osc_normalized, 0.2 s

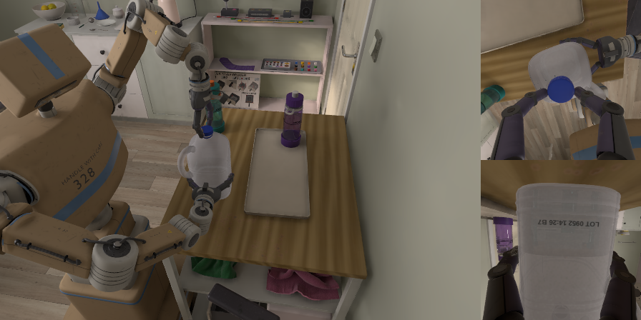R 414 142 86, -10 97 -21, -99 -10 0, 126, tips 0 -70 147, 0 82 143. L 399 179 261, 0 0 -100, -18 -98 1, 41, tips 0 29 146, 0 -28 146. Base. Camera 659 -613 847, -14 74 -66, 99 16 -3

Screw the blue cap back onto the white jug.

[0.000, 0.000, 0.000, 0.000, 0.000, 0.000, -1.00, 0.000, -0.147, -0.084, 0.000, 0.098, -0.077, 0.000, 0.000, 0.000, 0.000, 0.000, 0.000, 0.14, 0.000, 0.051, -0.003, 0.000, -0.030, 0.002, 0.000, 0.000, 0.000]
